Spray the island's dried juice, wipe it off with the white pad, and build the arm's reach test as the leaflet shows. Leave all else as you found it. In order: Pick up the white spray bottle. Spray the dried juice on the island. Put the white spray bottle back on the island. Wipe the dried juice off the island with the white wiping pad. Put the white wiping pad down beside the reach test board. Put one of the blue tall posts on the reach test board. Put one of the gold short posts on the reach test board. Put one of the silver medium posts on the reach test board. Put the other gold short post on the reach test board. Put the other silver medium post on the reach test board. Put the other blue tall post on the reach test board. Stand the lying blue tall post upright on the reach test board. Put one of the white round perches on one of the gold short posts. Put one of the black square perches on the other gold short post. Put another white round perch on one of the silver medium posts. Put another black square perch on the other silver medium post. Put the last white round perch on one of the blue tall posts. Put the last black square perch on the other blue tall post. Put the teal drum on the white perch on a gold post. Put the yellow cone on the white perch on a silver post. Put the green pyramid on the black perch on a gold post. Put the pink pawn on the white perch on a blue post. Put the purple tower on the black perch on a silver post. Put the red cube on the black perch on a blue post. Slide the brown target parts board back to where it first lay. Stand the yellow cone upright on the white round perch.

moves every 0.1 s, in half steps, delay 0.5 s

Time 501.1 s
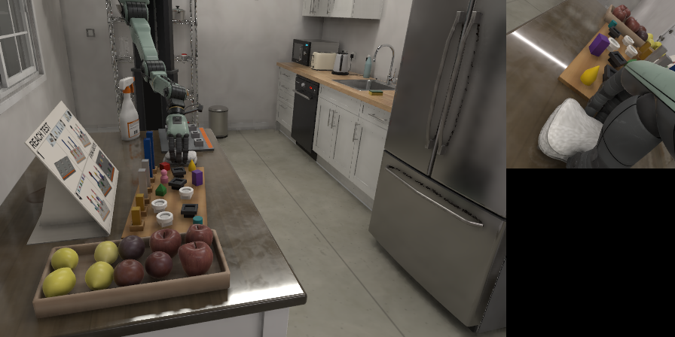C523 R438633585502600490517490402052t521513649i527585650m505584651r483585646e390569696

R543514510
R541512475
R530512453r500499500
R511512447r500501500
R485510447
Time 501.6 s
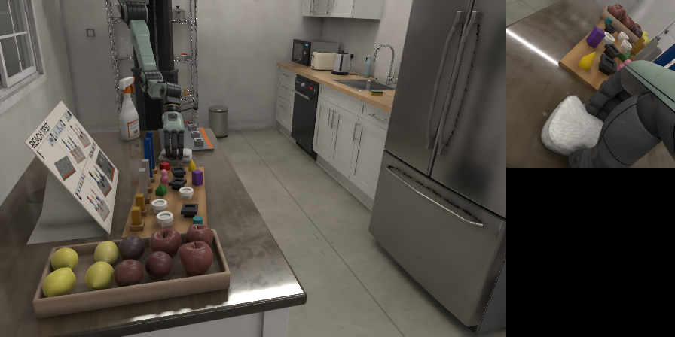C523 R434633596502599488517488402049t520519649i527587651m505586651r483587646e384584707

R464510468
R452512499
R456512532
R471512558
R495514561r499500500
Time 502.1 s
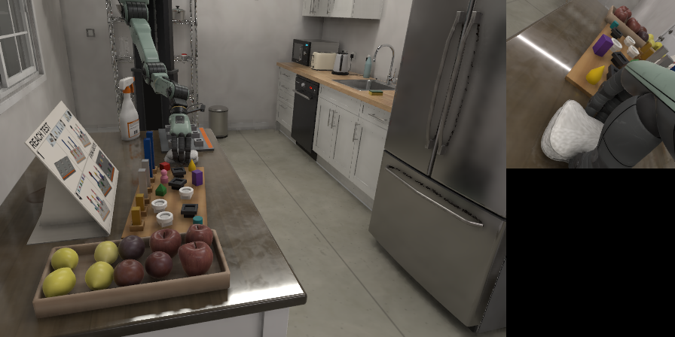C523 R441633587501600490517490402052t519513649i527584650m505584651r484588645e390572698

R520514548
R538514519
R545512483r501500500
R534512458
R517510447
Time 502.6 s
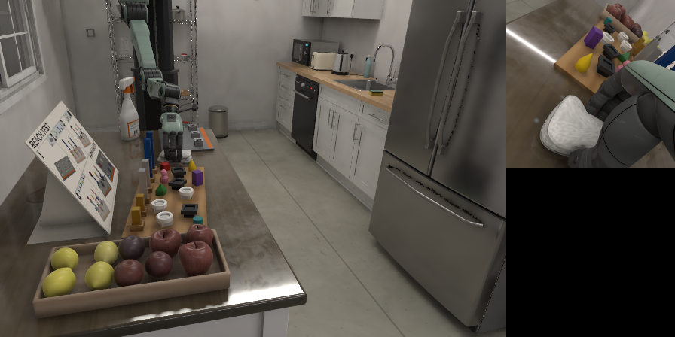C523 R433633593502599489517488402050t520518649i527587651m505586651r484590645e384581703

R496510446
R472510462
R455506483
R457496509
R466482529
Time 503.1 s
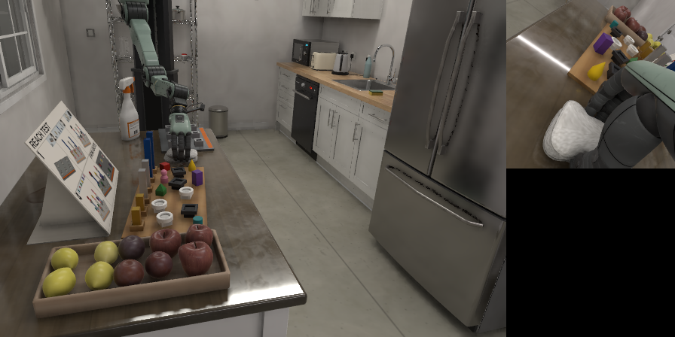C523 R441633591501599490517490402051t517514649i527584650m505585651r484591645e389577702

R477476539
R489474541
R497482530
hold
hold
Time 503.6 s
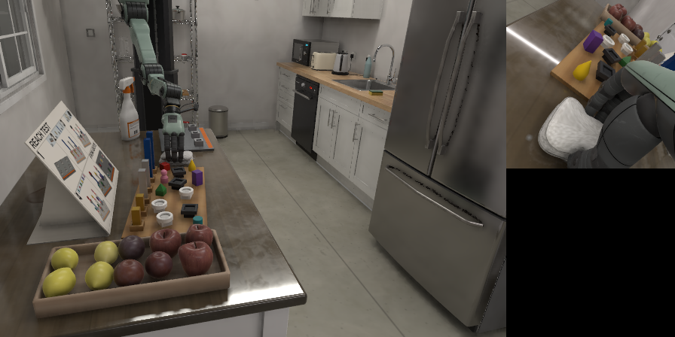C523 R434632587502599490517490402051t520516649i527586651m506586651r484591646e387574698

hold
hold
R494480504500504500500
R489462509500510500500
R479456512500520500500
